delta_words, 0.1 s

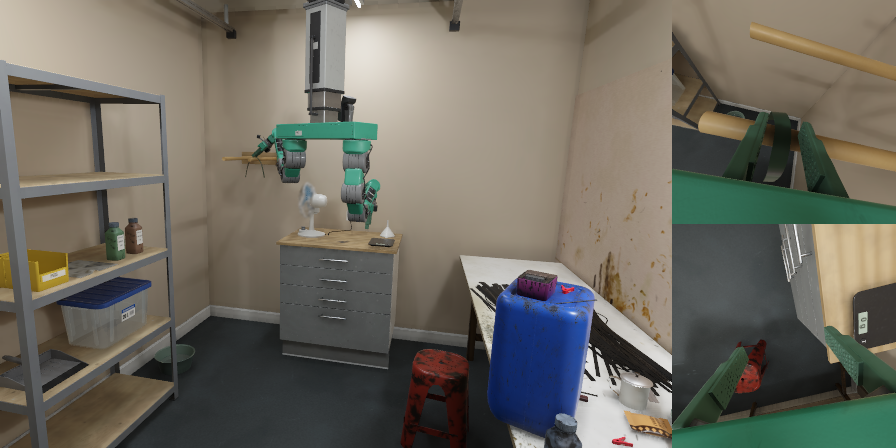R 215 455 2526, -6 99 9, 20 -7 98, 104. L -597 60 3017, -74 66 17, 22 0 98, 40. Base. Camera 742, 0 18 98, 100 -3 0

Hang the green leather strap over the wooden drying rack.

L right 2 up 4 near 1 B500500500
